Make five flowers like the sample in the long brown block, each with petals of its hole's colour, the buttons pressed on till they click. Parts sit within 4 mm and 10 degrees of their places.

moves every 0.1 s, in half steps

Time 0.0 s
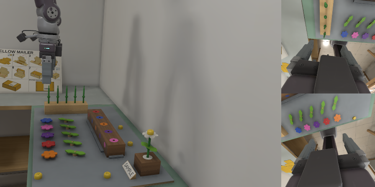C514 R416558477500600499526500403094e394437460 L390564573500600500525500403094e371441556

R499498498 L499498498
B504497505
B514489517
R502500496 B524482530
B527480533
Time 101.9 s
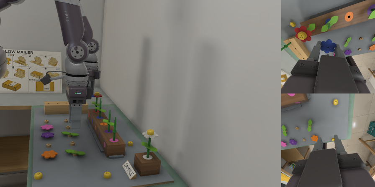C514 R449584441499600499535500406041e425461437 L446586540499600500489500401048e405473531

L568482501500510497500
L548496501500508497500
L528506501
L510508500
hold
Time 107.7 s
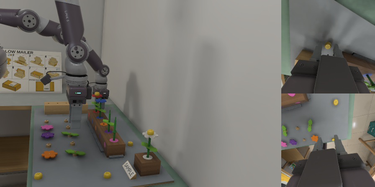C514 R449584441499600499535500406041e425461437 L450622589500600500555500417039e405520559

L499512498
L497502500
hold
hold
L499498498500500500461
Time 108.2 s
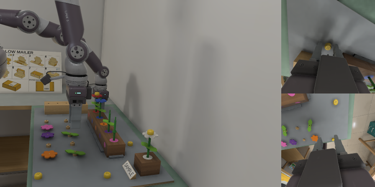C514 R449584441499600499535500406041e425461437 L450623589500600500555500417039e405522559

hold
hold
hold
L499494498
L499480498
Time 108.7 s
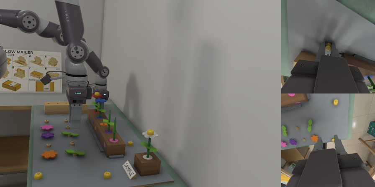C514 R449584441499600499535500406041e425461437 L450623589500600500555500417021e405522559

L499462498
L498434497
L496412495500502500500
L499400486
L502400473498506501500
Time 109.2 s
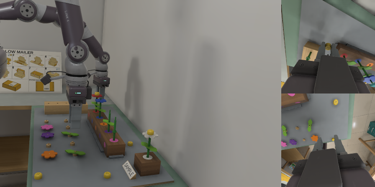C514 R449584441499600499535500406041e425461437 L451602587501600501554500416021e405502558

L503408458500510503500
L506414445500512503500
L509428430498514501500
L510438417498518501500
L511454409498520501500
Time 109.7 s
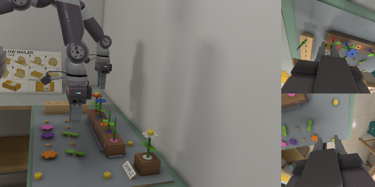C514 R449584441499600499535500406041e425461437 L453582569501600501542500409021e404481547

L511468403498522501500
L513482402498522501500
L513496405498522501500
L511512416500520500500
L507522437499514498500
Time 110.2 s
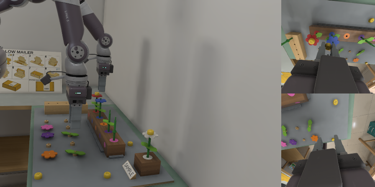C514 R449584441499600499535500406041e425461437 L457581544500600501524501403021e407476533

L504524462497508500500
L501520484
L499510496500502500500
hold
hold
hold
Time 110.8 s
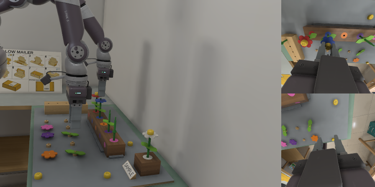C514 R449584441499600499535500406041e425461437 L458584541500600500521500402021e409479530

hold
L497500500
L497502500
L496504501
L498508501
L498510501
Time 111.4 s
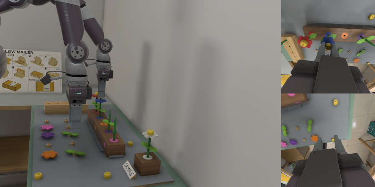C514 R449584441499600499535500406041e425461437 L458586541500600500521500402021e409480530

L497508500
L497508500
L497510500
L497508500
hold
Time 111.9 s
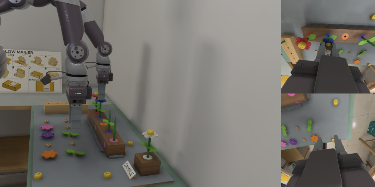C514 R449584441499600499535500406041e425461437 L458589541500600500521500402021e410482531

hold
hold
L497504500
L496512501
L496514501
L494518499
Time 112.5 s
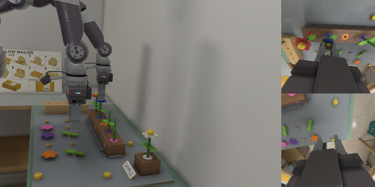C514 R449584441499600500535500406041e425461437 L458589541500600500521500402021e410482531

L494520499
L493520500
L493520500
L493518500
L496512501
L496504501
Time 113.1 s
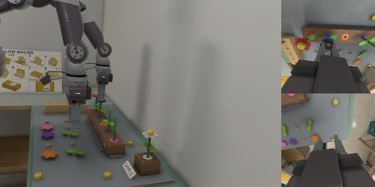C514 R449584441499600500535500406041e425462437 L458589540500600500521500402021e410483531

L496500501
L497496500
L497496500
hold
hold
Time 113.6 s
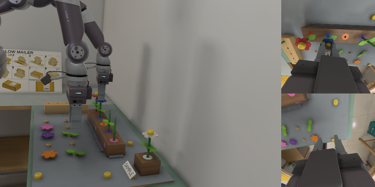C514 R449584441499600499535500406041e425461437 L458589541500600500521500402021e410482531

hold
L497498500500500500515
hold
hold
hold
L498496501
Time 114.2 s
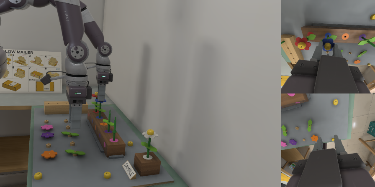C514 R449584441499600499535500406041e425461437 L458589541500600500521500402036e410482530

L498484501
L495470504
L484462522500494500500
L471460545500486500500
L460466566500480500500
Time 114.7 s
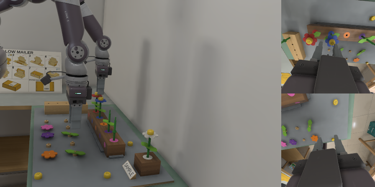C514 R449584441499600500535500406041e425461437 L455581546500600500526500403036e406475533

L454476578500478500500
L450482583500478500500
L449488585500476500500
L449492585500476500500
L449494582501476502500
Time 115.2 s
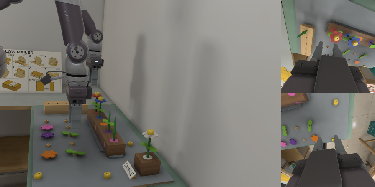C514 R449584441499600499535500406041e425461437 L442577568501600499546499411036e398470546

L449498582501476502500
L451502581501478502500
L456506574503480500500
L463508561502482499500
L473510541500488500500
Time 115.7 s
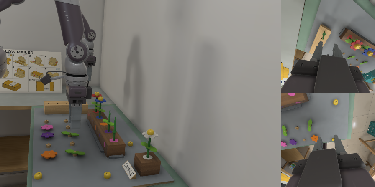C514 R449584441499600499535500406041e425461437 L430578589501600500563499423036e391472558

L484510522501494502500
L494506509503496500500
L498500501
hold
hold
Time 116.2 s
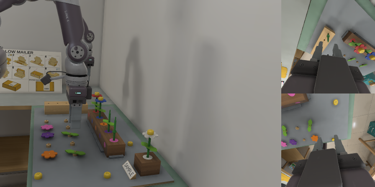C514 R449584441499600499535500406041e425461437 L428580593500600500566500425036e390473560

L499512498500500500488
L499528498
L499542498
L499550498
L497554500
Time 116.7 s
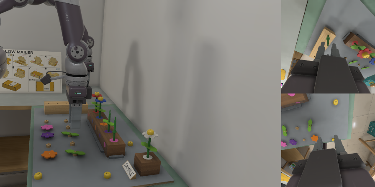C514 R449584441499600499535500406041e425461437 L428589592500600500566500425024e392480562

L497550500
L498542497
L499532498
L499518498
hold
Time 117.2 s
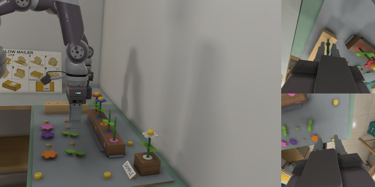C514 R449584441499600499535500406041e425461437 L428600593500600500566500425024e395488564

hold
hold
L499498498500500500476
hold
hold
hold
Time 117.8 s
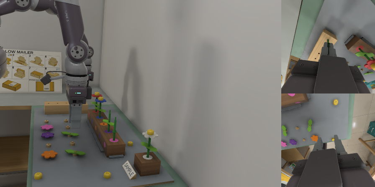C514 R449584441499600499535500406041e425461437 L428600593500600500566500425007e395488564

L497488500
L497472500
L499452498
L498432497
L500428493500502500500
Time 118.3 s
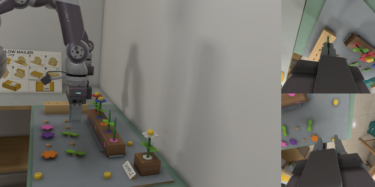C514 R449584441499600499535500406041e425461437 L428590593501600501566500425007e393480562

L503440488498504501500
L514448472498508501500
L527450449500514500500
L535450430500518500500
L538452421500520500500
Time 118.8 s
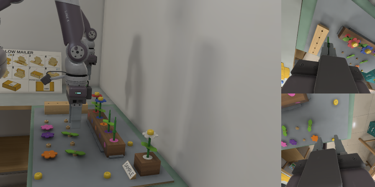C514 R449584441499600499535500406041e425461437 L433575582500600501558500419007e392469553

L540456414500522500500
L542460413498524501500
L543464414497524500500
L543470414497524500500
L544476413498524501500
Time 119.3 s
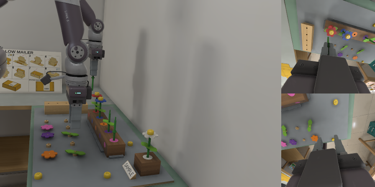C514 R449584441499600499535500406041e425461437 L445565559500600500539500408007e396463538

L546482409500524500500
L545494408499524498500
L545504410499524498500
L543518414499524498500
L541538418499522498500
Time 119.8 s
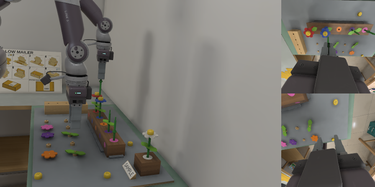C514 R449584441499600499535500406041e425461437 L458564534500600501517501401007e402466525

L533560432499518498500
L525578448499514498500
L517582467499510498500
L508576481499506498500
L501562492
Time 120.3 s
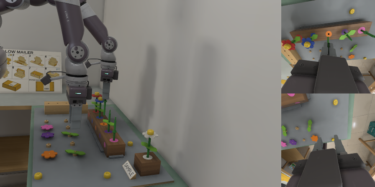C514 R449584441499600499535500406041e425461437 L465584521499600500505500400007e412482519

L499540498
L498520501
L497508502
hold
L497498500
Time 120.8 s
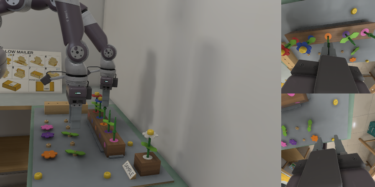C514 R449584441499600499535500406041e425461437 L465590520500600500505500400007e413486519

hold
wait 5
L498500501
L498502501
L498506501
L498508501
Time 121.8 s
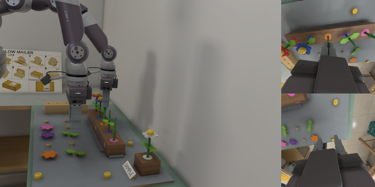C514 R449584441499600499535500406041e425461437 L465591521500600500505500400007e413487519

L497508500
L496508501
L496508501
L498510501
L498510501
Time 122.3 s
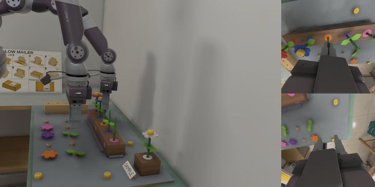C514 R449584441499600499535500406041e425461437 L465594521500600500505500400007e414489519

L497508500
L497508500
L497508500
L498508501
L498508501
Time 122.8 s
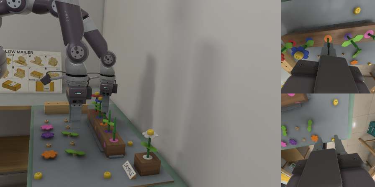C514 R449584441499600499535500406041e425461437 L465597521500600500505500400007e415491519

L498508501
L497508500
L497508500
L497508500
hold
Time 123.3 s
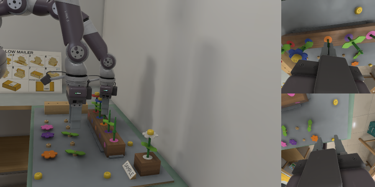C514 R449584441499600499535500406041e425461437 L465600521500600500505500400007e415493519

hold
hold
L498498501500500500532
hold
hold
hold
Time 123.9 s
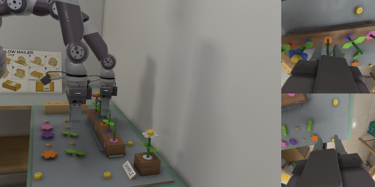C514 R449584441499600499535500406041e425461437 L465600521500600500505500400039e415494519

L497488500
L497470500
L497450500
L496436501
L482452496500502500500
